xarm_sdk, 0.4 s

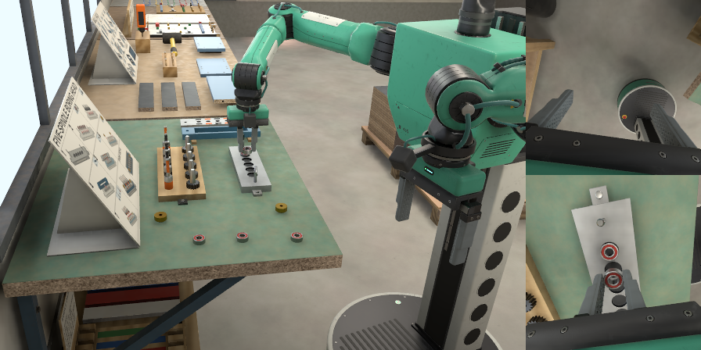R 461 -350 60, -1 0 -100, -97 24 1, 26. L 509 430 258, 0 0 -100, 0 -100 0, 110. Base. Camera 1015 911 675, -39 -80 -46, -91 42 4
right.set_servo_cartesian([460.8, -350.2, 59.6, 179.6, -0.4, -103.9])
right.set_gripper_position(203)
left.set_servo_cartesian([509.1, 430.2, 257.5, 179.9, 0.1, 0.0])
left.set_gripper_position(850)
base.move(0.0, 0.0, 0.0)

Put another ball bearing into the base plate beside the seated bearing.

right.set_servo_cartesian([461.2, -350.1, 50.3, 179.6, -0.3, -103.9])
right.set_gripper_position(11)
left.set_servo_cartesian([508.6, 430.0, 257.8, 180.0, 0.0, 0.0])
